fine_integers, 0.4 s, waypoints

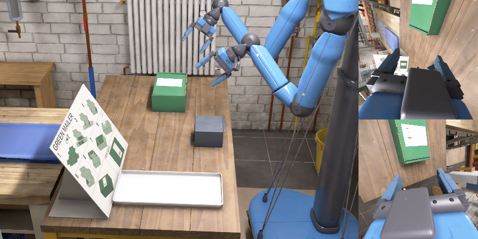R 540 -317 209, 58 28 -77, 81 -5 59, 94. L 496 -11 199, 76 -5 -64, -64 3 -77, 94. Base. Camera 644 1732 1008, -2 -86 -51, -100 2 0
53977,-31727,20949,18972,19858,9319,9367,49650,-1058,19936,-16627,17583,-8210,9377,0,0,0

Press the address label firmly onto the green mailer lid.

done
